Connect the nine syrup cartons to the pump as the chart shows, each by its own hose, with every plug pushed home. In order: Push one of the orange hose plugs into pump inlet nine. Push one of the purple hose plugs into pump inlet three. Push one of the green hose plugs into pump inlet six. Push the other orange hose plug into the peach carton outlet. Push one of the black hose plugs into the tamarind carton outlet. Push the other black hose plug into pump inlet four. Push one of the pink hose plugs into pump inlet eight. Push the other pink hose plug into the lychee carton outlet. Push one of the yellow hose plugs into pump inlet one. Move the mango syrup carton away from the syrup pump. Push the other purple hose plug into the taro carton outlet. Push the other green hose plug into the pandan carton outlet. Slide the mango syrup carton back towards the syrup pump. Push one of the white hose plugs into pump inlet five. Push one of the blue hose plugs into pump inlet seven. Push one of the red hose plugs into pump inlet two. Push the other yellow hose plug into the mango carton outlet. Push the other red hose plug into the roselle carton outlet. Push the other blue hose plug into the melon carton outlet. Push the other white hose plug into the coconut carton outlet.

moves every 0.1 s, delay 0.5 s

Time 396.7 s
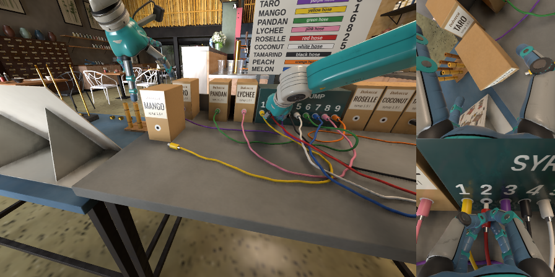C528 R559545397516560579561557445006t500498620i506500621m500517622r484500621e594481306 L456507366517577562596500474112t500563623i596500609m500437623r404500609e400444281 E491528

Rt500522481i467500468m500465472r533500473
Rt500524478i465500463m500462467r536500468
R501499504m500462468r536500469
R502499507
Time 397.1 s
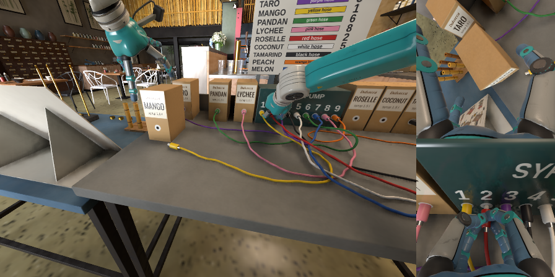C528 R560545398516560578561557444006t500498620i506500621m500518622r484500621e594482306 L456507366517577562596500474112t500563623i596500609m500437623r404500609e400444281 E491528

R503498509i465500464
R504498510t500523479
R504497510
hold
hold
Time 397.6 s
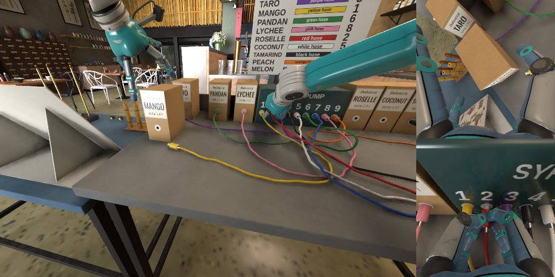C528 R560545400515560578561557445005t500499620i506500621m500517622r485500621e593482307 L456507366517577562596500474112t500563623i596500609m500437623r404500609e400444282 E491528

hold
hold
R502498504t500522480m500462469r535500470
R502498502t500514487i473500476m500469478r529500479
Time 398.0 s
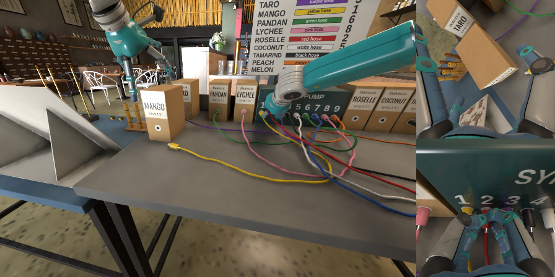C527 R560545401515561578561557444005t500499619i506500621m500518622r485500621e592482307 L456507366517576562596500474112t500563623i596500609m500437623r404500609e400444282 E491528

R501498501t500497499i494500494m500486494r512500494
R501498499t500483503i511500501m500500501r498500501
Rt500483504i512500502m500502501r496500502
R500498498m500501501
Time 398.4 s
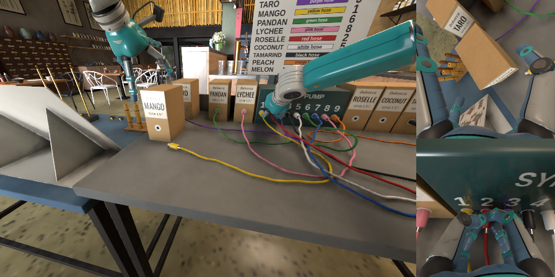C527 R560545401515560578561557444005t500499619i506500621m500518622r485500621e592482307 L456507366517576562596500474112t500563623i596500609m500437623r404500609e400444282 E491528

R499498495r497500501
R498498491m500499500r498500501
R497496485
R496492481
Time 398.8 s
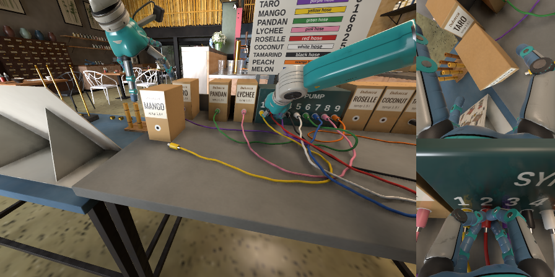C528 R560545401516560579561557445017t500489621i511500621m500520623r483500622e592482307 L456507366517577562596500474112t500563623i596500609m500437623r404500609e400444281 E491528

R496485477
R495481475r501500499
R497486483
hold
